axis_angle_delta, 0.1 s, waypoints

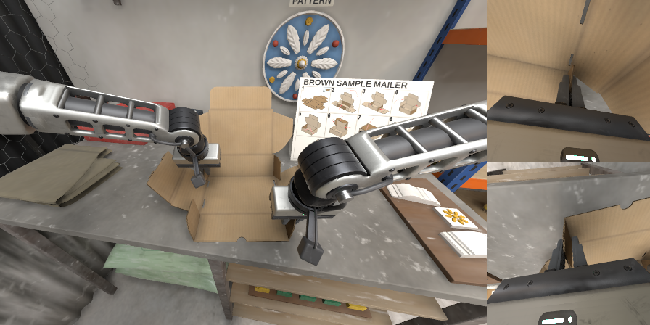R 345 -106 46, 30 0 -96, -2 100 0, 14. L 513 118 49, 44 0 -90, -1 100 0, 2. Base. Head 0 37. Camera 126 0 374, 80 0 -60, 0 -100 0

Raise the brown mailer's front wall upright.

right position: 0.0 0.0 0.0; rotation: 0.20 0.71 -0.68 0.2; gripper: 1.0
left position: -0.2 -0.2 -0.8; rotation: 0.04 0.95 -0.31 1.3; gripper: 0.0
head: -0.2 0.0
